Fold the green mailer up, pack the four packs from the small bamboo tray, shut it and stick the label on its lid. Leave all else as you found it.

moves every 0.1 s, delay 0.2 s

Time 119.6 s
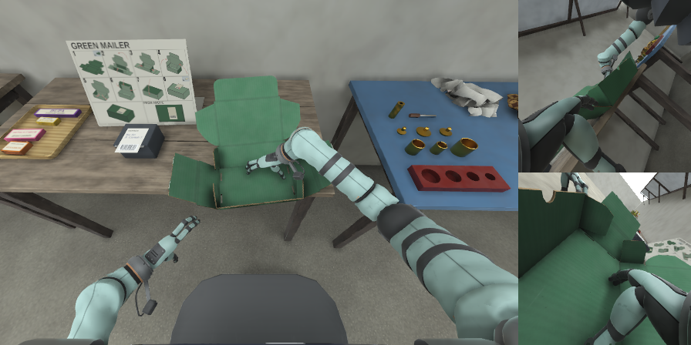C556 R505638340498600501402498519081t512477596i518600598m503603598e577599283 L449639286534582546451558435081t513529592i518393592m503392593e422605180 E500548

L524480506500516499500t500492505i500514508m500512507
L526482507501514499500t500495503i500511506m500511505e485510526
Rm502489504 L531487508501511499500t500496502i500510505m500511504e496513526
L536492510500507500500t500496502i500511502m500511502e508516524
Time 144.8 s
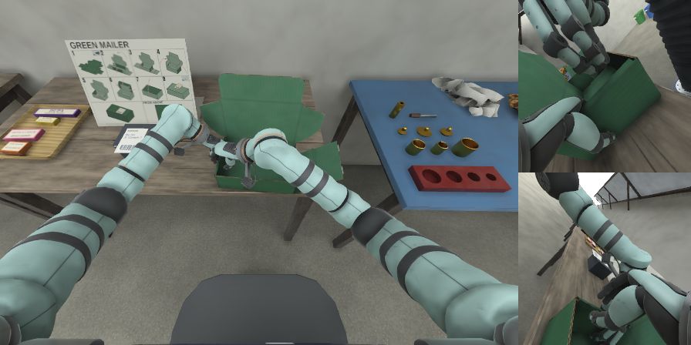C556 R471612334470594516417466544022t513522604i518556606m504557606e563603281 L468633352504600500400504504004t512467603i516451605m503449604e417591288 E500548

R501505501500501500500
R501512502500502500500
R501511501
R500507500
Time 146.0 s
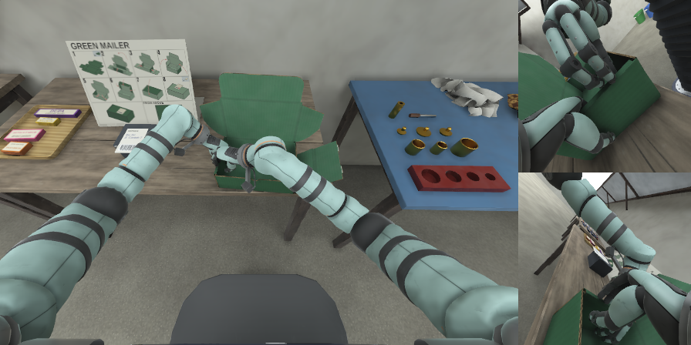C556 R471618335468593518418464545022t513522604i518556606m503557603e563605280 L468633352504600500400504504004t512466603i516450605m503449604e417591289 E500548

Rt500496500i500504499m500503504 Lt502487495i501511496m501505498
Rt500491500i500511499m500510504 Lt501495499i500504499m500501500
Rt500486500i500519499m500519504 Lt500501500i500499500m499499500
Rt500487500i500515500m500523504 Lt500501500i499498500m499498500
Ri500508500m500521503 Lt500501499i499497500m500497500
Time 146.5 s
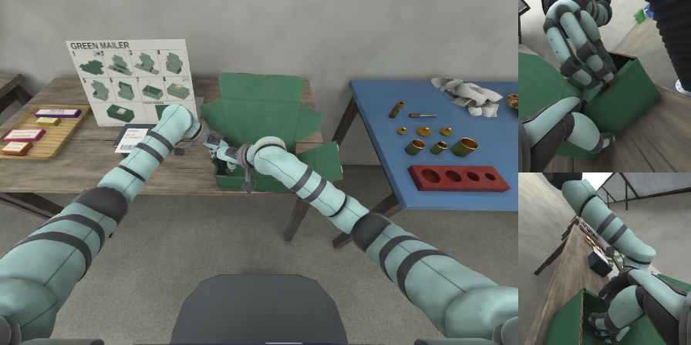C556 R471618335468593518418464545031t513517605i518563605m503559603e563605280 L468633352503600500400503504006t511468604i517450605m503449605e417591289 E500548

R500503501499501499500t500495500i500501501m500512500 Lt500501499i500497500m500497500
Rm500497499 Lt500506500i500496500m500496500
Rm500492498 Lt501508501i501496500m500496500
Rm500491499 Li501498500m500498500
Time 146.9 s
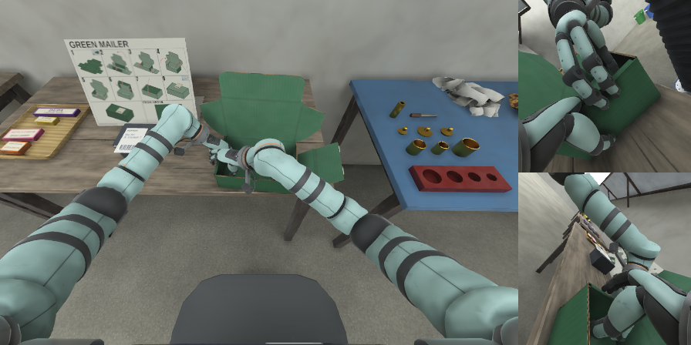C556 R471620335470594517418466546060t513506605i518574605m503583607e563605278 L468633351504600500400504504011t511469603i516447605m503445604e417591287 E500548

Li501499500m501500501
Rm500498500 Lt501502501
hold
R500498499
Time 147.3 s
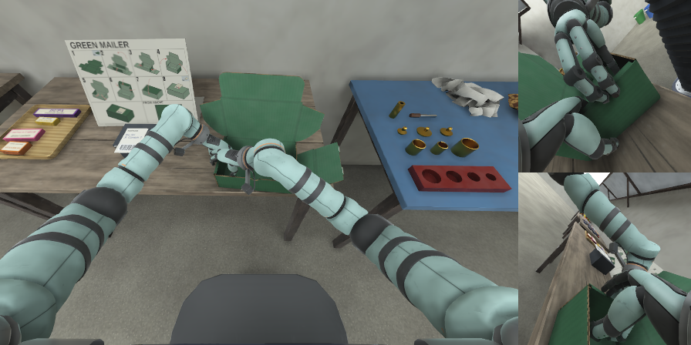C556 R471620335470594517418466546056t513505605i518573606m504574606e563605279 L468633352504600500400504504021t512477604i517444605m503443605e417591288 E500548

R501492499m500499500 Lt500501500
R501487499
R501484499
R502482498
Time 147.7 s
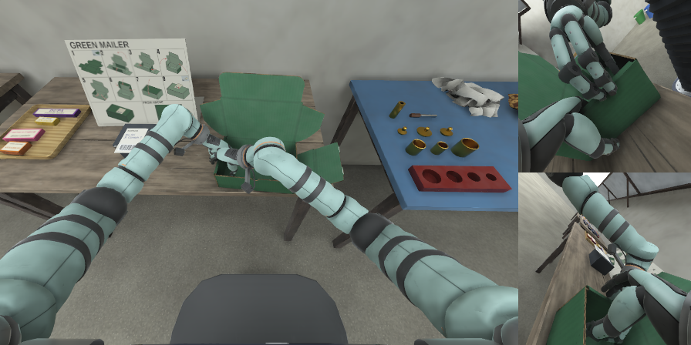C556 R471618335470594517418466546055t513505605i518573606m504573605e563605279 L468633352504600500400504504022t513478605i517444605m504443605e417591288 E500548

R508480497
R515479496501500501500 L501497498
R528481495501500502500 L501493498
R540483493502500503500 L501488499
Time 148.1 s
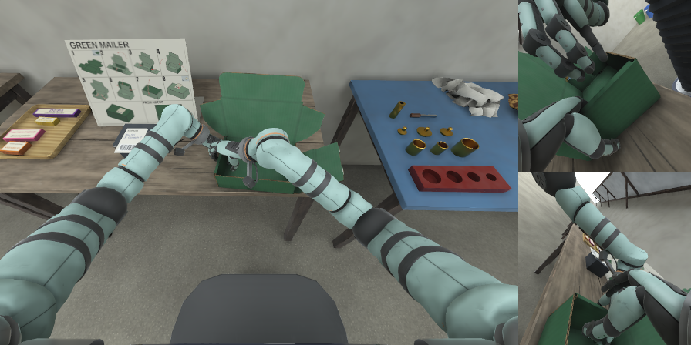C556 R474611334470594517418466546055t513505605i518573606m504573605e564603281 L468633351504600500400504504022t513478604i517444605m504443605e417591288 E500548

R546485492502501504500e538503486 L501484499
R547485491502501504500e538501483 L501482499
R547485491502501503500e540497483 L500477499e499494503
R547485492502501503500e540494481 L500473499
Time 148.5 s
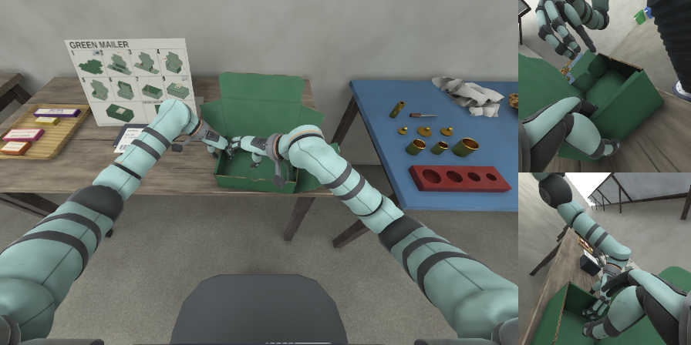C556 R491603332466592520421460546055t513505605i518573606m504573605e578603277 L468628351504600500400504504022t513478604i517444605m504443605e416589288 E500548

R548487492502500503500e540493478 L504471498
R549490493502500503500e539492475 L510470497500499500500
R550493493502501504500e537492470 L517474495500499501500
R550496493502501504500e533492466 L525479494500499501500
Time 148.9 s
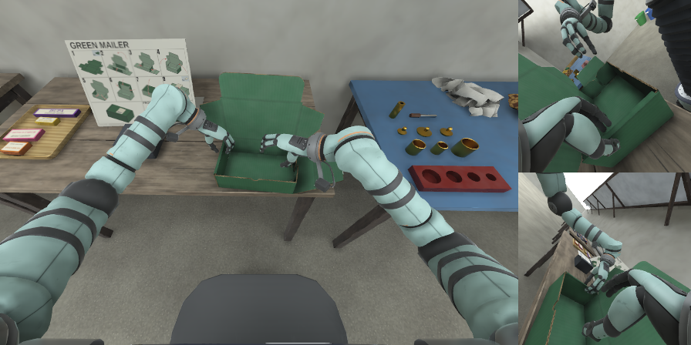C556 R512598328461589524423455545055t513505605i518573606m504573605e596601269 L470616351504600500400504503022t513478604i517444605m504443605e414586290 E500548

R550500494502501504500e529492464 L533490492500499501500
R550503494502501504500e524493463 L537502491500499502500
R550504495502501504500e519495464 L532515493500499501500
R549504495503502504500e514496466 L523525494
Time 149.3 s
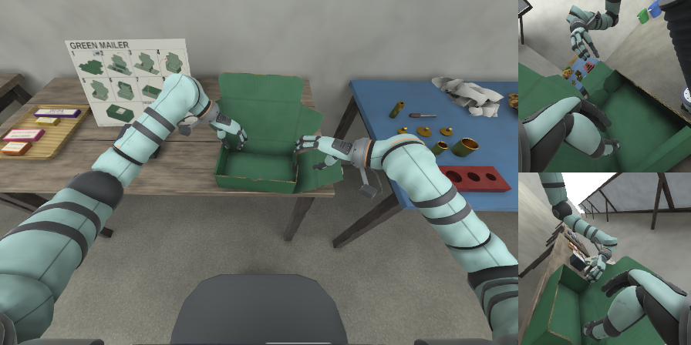C556 R531597326457586527426449545055t513505605i518573606m504573605e611598254 L479610349502600500400502502022t513478604i517444605m504443605e417583293 E500548

R549504495503502503500e509498468 L514529496500499500500
R548505495502501503500e503501473 L507529497
R546512498503501505500e497507478 L502527498
R541521501503502506500e491513485 L499524499
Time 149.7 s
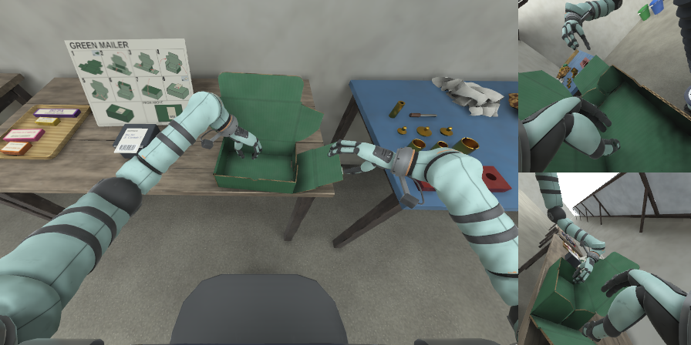C556 R555599324452582532431443544055t513505605i518573606m504573605e617596238 L491622347500600499400500500022t513478604i517444605m504443605e425588292 E500548

R526532507504502506500 L499519499
R511542513504502506500 L499516499
R501545516504503506500 L498514499
R496542515504503505500 L499510499
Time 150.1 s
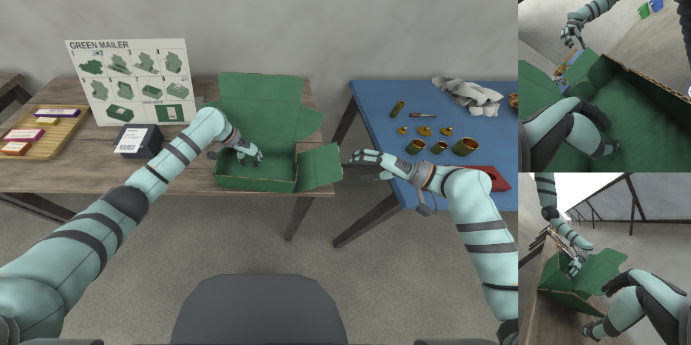C556 R570610326445575537438434542055t513505605i518573606m504573605e613601231 L491632347500600500400500500022t513478604i517444605m504443605e427593290 E500548

R496525508502501503500 L499505499
R498508502 Lt500499500
hold
hold
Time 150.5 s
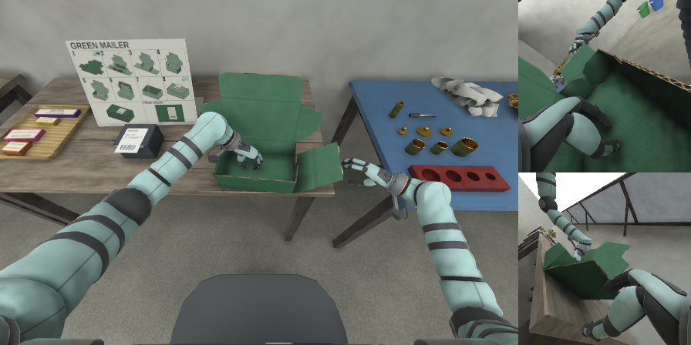C556 R569624332441569541444428540055t513505605i518573606m504573605e602611235 L491635347500600500400500500022t513479604i517444605m504444605e428594290 E500548

hold
hold
R499498500
R498498501 Lt500498500i501499500m499499500
Li501499501
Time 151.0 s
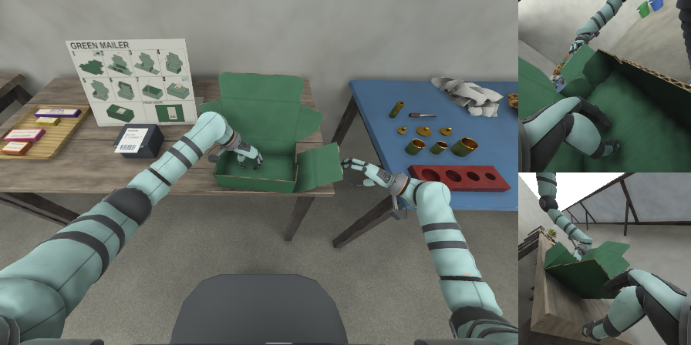C556 R569625332441570541443428540055t513505605i518573606m504573605e602611235 L491635347500600500400500500022t513479604i517444605m504444605e428594290 E500548

hold
Lt500498501
hold
R495494500 Lm501500500
R486485500
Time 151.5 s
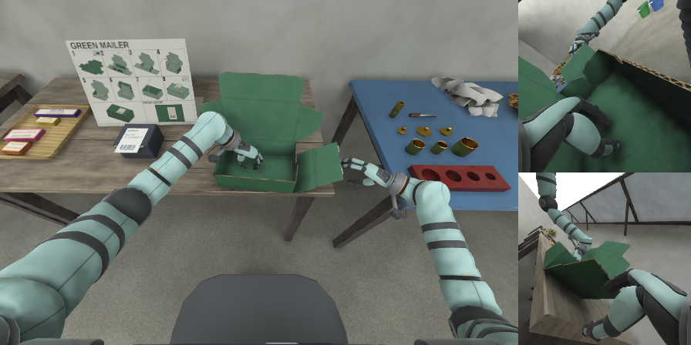C556 R569625332441570541443428540055t513505605i518573606m504573605e602611236 L491635347500600500400500500022t513478605i518444606m503443605e428594290 E500548

R479478502500499500500
R475476506500496500500
R473477508500494500500 Lt500499499i500499500
R473477508500493500500
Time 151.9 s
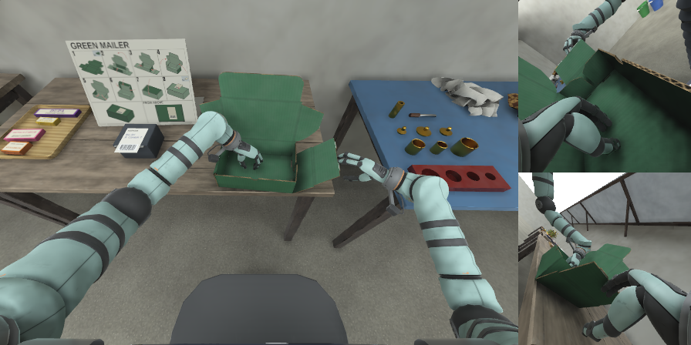C556 R562618333441570540443428540055t513505605i518573606m504573605e602610236 L491635348500600500400500500022t513478605i518444606m504443605e428594290 E500548

R474479508500493500500
R477486508500493500500
R480490508500493499500
R481491508500493499500i500500499 Lt500498500
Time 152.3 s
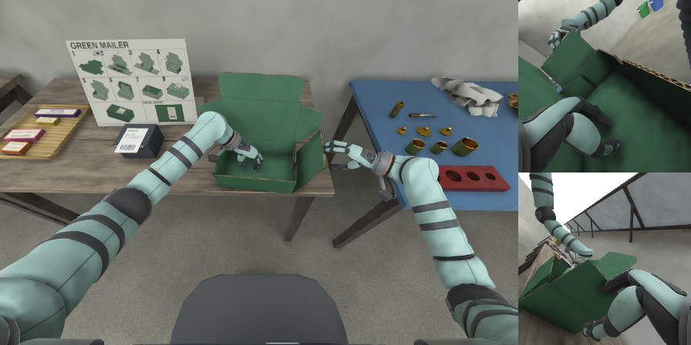C556 R551609337437570534438429533055t513505605i518573606m504573605e603608245 L491635347500600500400500500023t513479604i518444605m504443605e428594290 E500548

R478493509500493499500
R472496511500491500500 Li499498500
R470499511500490500500i500502500
R474503510500490500500 L499505499
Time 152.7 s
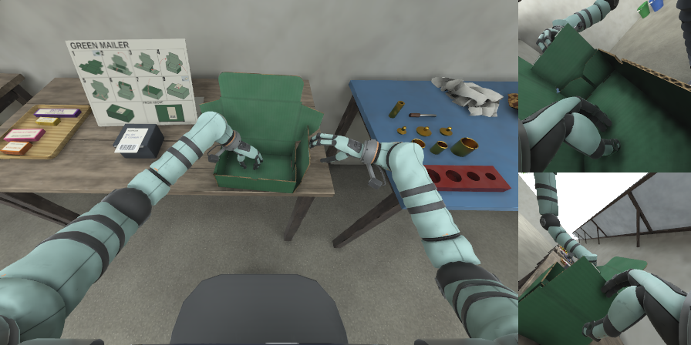C556 R541607340434571526434429526054t513505605i518572605m504573605e601606254 L491635347500600500400500500023t513478604i518444605m504443605e428594290 E500548

R478506509500491499500 Lt500498500
R482509508499493497500
R485512507499494494500 Lm500501500
R488514506499495492500
